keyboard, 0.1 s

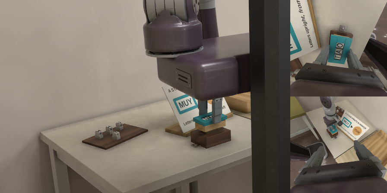R 417 263 1470, -72 68 11, -8 -24 97, 94. L 166 494 1448, -2 100 6, 52 6 -85, 56. Base. Camera 578, -2 27 96, 100 8 0

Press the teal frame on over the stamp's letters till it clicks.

L> x10
